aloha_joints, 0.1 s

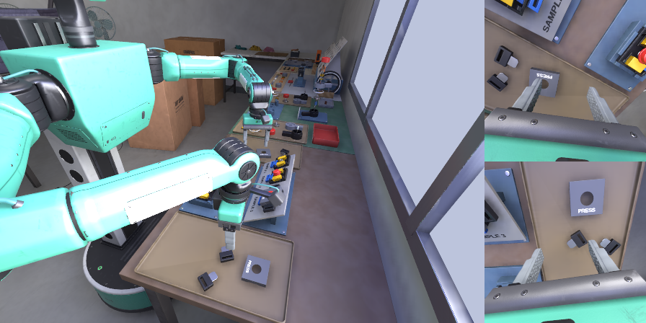R joints 85 45 -88 97 -94 89 45, 613 -235 81, -1 0 -100, 12 -99 0, 74. L joints 85 46 -88 108 86 -88 -8, 557 205 77, -1 -1 -100, -94 -34 1, 75. Torso joints 563. Base. Camera 720 -558 521, -23 79 -57, 96 29 3
[1.475, 0.802, -1.544, 1.881, 1.501, -1.543, -0.146, 0.68, 1.481, 0.777, -1.527, 1.691, -1.635, 1.559, 0.792, 0.68, 0.563, 0.000, 0.000, 0.000]

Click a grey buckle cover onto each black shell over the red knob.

[1.463, 0.821, -1.547, 1.815, 1.483, -1.533, -0.248, 0.68, 1.475, 0.744, -1.526, 1.526, -1.645, 1.553, 0.731, 0.68, 0.564, 0.000, 0.000, 0.000]
